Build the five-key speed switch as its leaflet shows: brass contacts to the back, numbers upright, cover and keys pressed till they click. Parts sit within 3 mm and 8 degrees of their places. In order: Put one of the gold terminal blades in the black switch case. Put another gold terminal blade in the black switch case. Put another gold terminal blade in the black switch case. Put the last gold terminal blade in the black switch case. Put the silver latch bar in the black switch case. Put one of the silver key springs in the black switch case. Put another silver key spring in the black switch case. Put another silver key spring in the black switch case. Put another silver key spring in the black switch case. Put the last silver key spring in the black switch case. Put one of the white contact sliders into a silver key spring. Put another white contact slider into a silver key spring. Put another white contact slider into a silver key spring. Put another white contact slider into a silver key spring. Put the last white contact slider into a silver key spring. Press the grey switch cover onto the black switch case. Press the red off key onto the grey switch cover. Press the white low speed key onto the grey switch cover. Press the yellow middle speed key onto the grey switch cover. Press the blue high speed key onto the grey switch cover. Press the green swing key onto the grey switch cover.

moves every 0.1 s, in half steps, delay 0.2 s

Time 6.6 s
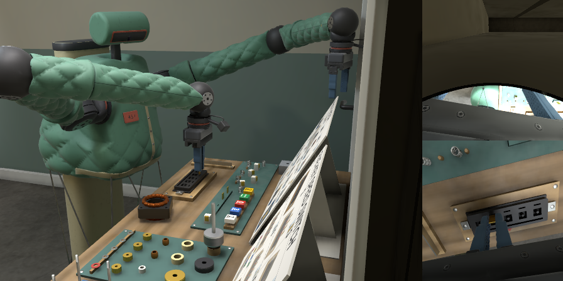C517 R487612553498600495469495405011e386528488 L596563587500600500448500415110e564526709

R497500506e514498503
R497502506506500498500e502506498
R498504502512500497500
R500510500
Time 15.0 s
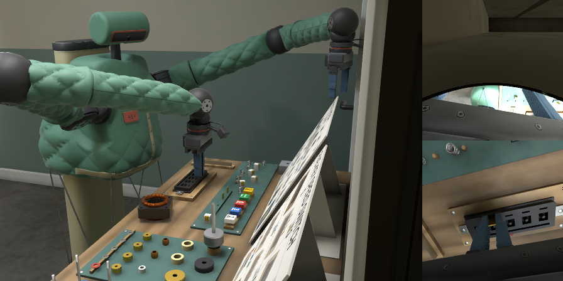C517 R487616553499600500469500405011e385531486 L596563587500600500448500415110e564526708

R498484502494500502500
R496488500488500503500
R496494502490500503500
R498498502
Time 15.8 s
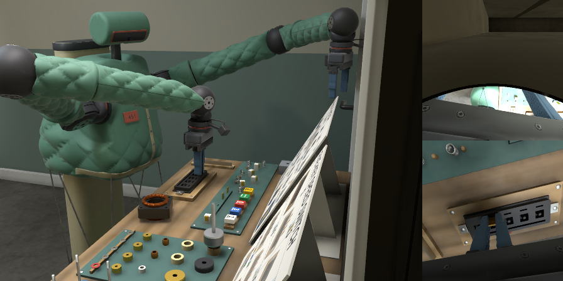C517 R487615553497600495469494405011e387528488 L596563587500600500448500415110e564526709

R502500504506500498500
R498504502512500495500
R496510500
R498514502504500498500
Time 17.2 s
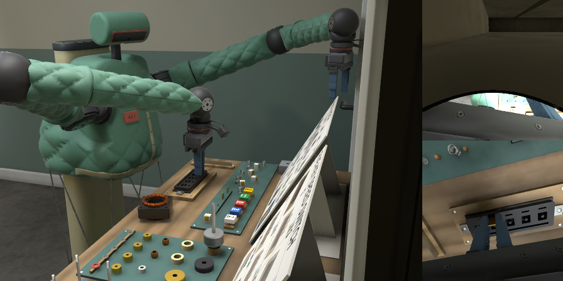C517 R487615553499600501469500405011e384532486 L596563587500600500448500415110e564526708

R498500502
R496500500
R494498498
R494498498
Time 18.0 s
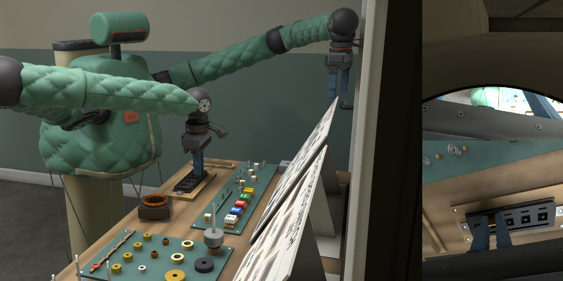C517 R487615553501600505469505405011e382533486 L596563587500600500448500414110e564526709

R500506504
hold
R500506502500500500500
hold
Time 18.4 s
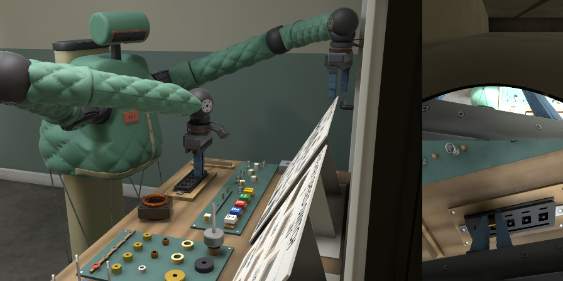C517 R487616553499600500469500405011e385531486 L596563587500600500448500415110e564526708

hold
R500500504
R500494504500500500506
hold
hold
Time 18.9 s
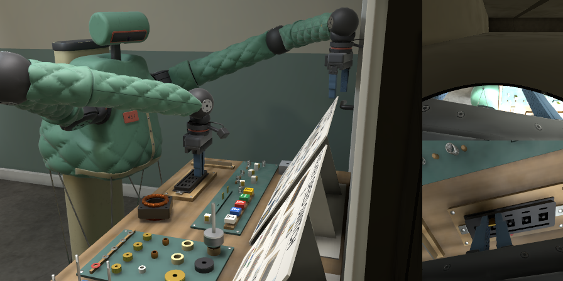C517 R487616553499600500469500405011e385531486 L596563587500600500448500415110e564526708

R498494502
R498494502
R498490502
R500486502
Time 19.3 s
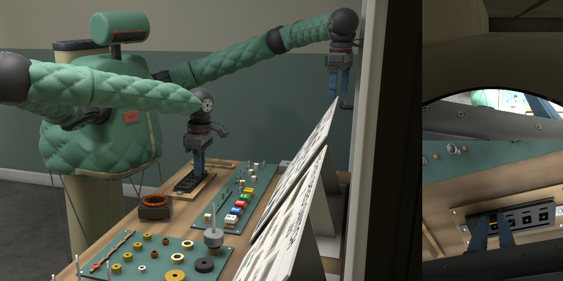C517 R487616553499600500469500405017e385531486 L596563587500600500448500414110e564526709

R500486502
hold
hold
hold
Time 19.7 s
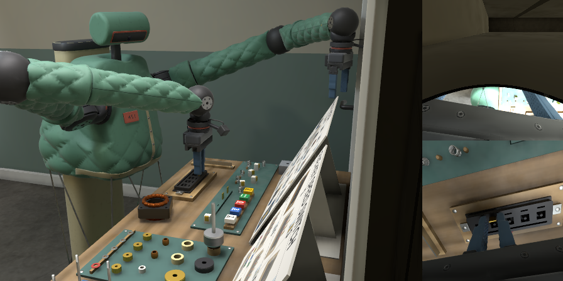C517 R487614553499600501469500405017e384531487 L596563587500600500448500415110e564526709

R500488502e510492503
R502478500500500500503
R513474487
R526480470
R542488448
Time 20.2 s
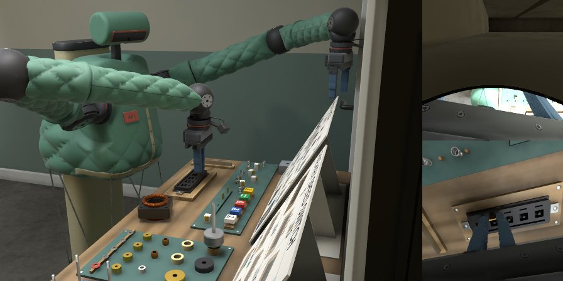C517 R487612553499600501469500405017e384529487 L596563587500600500448500415110e564526709

R555494435498500498500e526506500
R562496427e532504501
R561496431e536506501
R549504442e536512499
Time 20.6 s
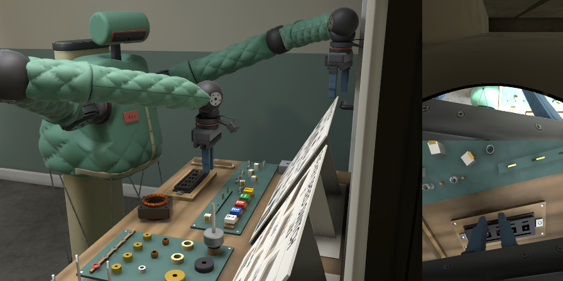C517 R496610543499600501469500405020e385530487 L596563587500600500448500414110e564526708

R537510457e532512499
R522516474e528512500
R509516489
R504510498
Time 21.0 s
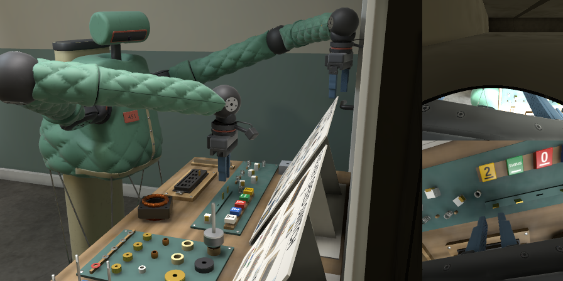C517 R506611530499600500469500405020e390531487 L596563587500600500448500415110e564526709

hold
hold
hold
R498504502
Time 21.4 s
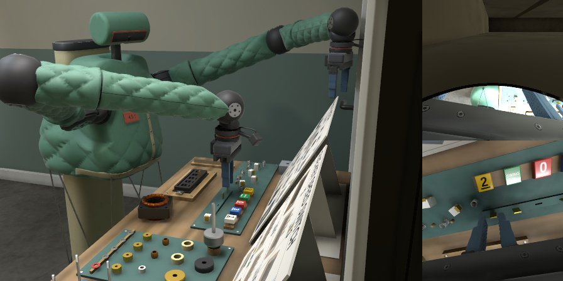C517 R508614528499600500469500405020e391532487 L596563587500600500448500415110e564526709

R498512502
R500516500
R500516500
R500510502
hold
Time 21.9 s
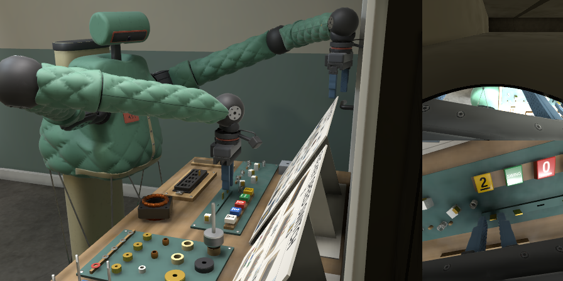C517 R508616528500600500469500405020e391533486 L596563587500600500448500415110e564526709

hold
R498498502500500498488
R498498502
hold
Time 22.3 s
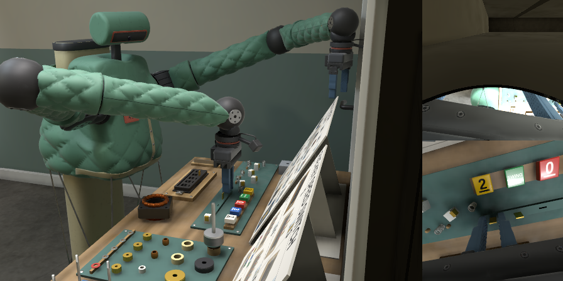C517 R508618528500600500469500405020e392534486 L596563587500600500448500415110e564526709

hold
hold
hold
R500484502
R498472504
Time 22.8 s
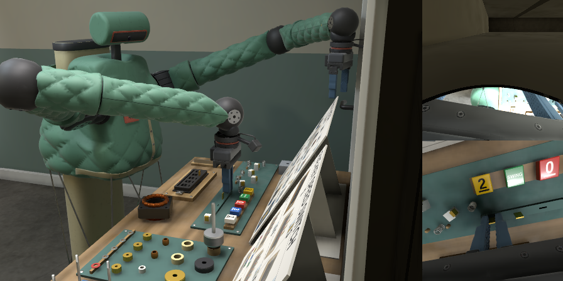C517 R508618528500600500469500405011e391534486 L596563587500600500448500415110e564526709

R497456506e506486505
R491446509502500500500e500482506
R481448518504500500500
R466466529506500500500
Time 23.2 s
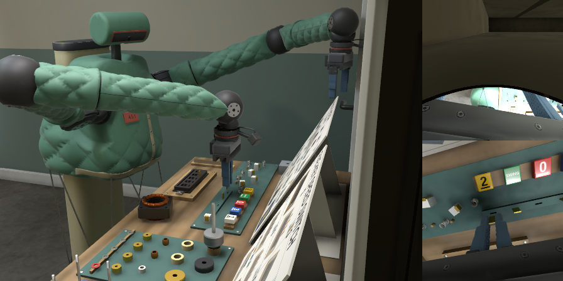C517 R508612528500600500469500405011e390533486 L596563587500600500448500415110e564526709

R451482542508500497500
R438490553510500497500e461512493
R431496560510500497500e459514493
R433500560510500497500e461518493
